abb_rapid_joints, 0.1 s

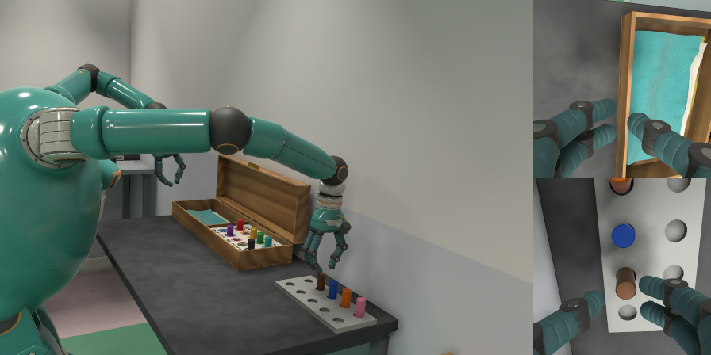R joints 101 58 -111 53 -59 68 9, 607 -382 77, 1 1 -100, -100 1 -1, 28, tips 0 -23 146, 12 22 147, -12 22 146. L joints 115 86 -105 126 -94 63 64, 438 273 157, 25 0 -97, 97 -1 25, 8, tips 0 13 145, 12 -13 147, -12 -12 147. Torso joints 462. Base. Camera -85 -1286 508, 49 85 -19, 87 -48 6
T_ROB_R: MoveAbsJ [101.2,57.8,-110.7,53.3,-59.5,67.8,9.0], vmax, fine, tool0;
T_ROB_R: g_MoveTo 28.4;
T_ROB_R: Set_thumb [0.0,-23.5,145.8];
T_ROB_R: Set_index [11.5,21.6,146.6];
T_ROB_R: Set_middle [-11.5,22.4,146.4];
T_ROB_L: MoveAbsJ [114.5,86.5,-104.7,126.3,-94.2,63.0,63.6], vmax, fine, tool0;
T_ROB_L: g_MoveTo 8.3;
T_ROB_L: Set_thumb [0.0,13.0,145.2];
T_ROB_L: Set_index [11.5,-12.8,147.1];
T_ROB_L: Set_middle [-11.5,-12.0,146.6];
Set_torso [462.1];
Set_base [0.0,0.0,0.0];

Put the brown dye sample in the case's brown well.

T_ROB_R: MoveAbsJ [100.3,57.5,-110.6,53.3,-59.6,66.9,9.1], vmax, fine, tool0;
T_ROB_R: g_MoveTo 28.5;
T_ROB_R: Set_thumb [0.0,-23.6,145.8];
T_ROB_R: Set_index [11.5,22.2,146.5];
T_ROB_R: Set_middle [-11.5,21.9,146.3];
T_ROB_L: g_MoveTo 8.6;
T_ROB_L: Set_thumb [0.0,13.3,145.3];
T_ROB_L: Set_index [11.5,-12.6,147.1];
T_ROB_L: Set_middle [-11.5,-11.7,146.8];
